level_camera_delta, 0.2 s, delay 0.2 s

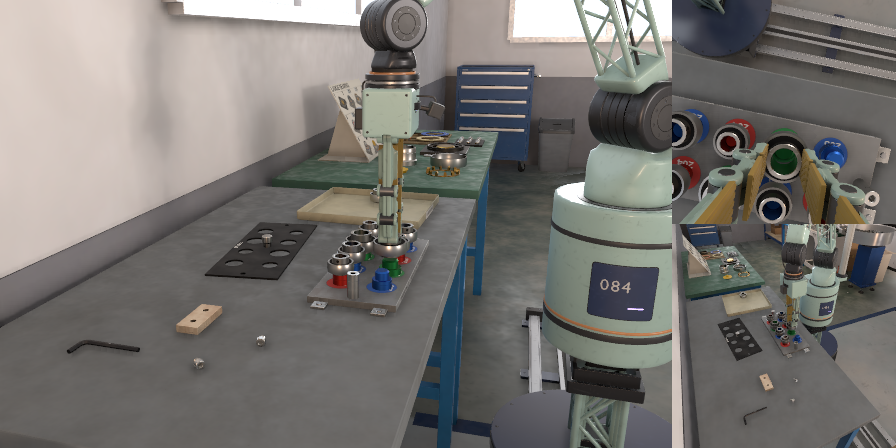R 93 315 1048, 0 100 0, -22 0 -97, 39. Base. Camera 1218, 0 29 96, 100 1 0

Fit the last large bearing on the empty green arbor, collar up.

R500511500500500500491 B500500500
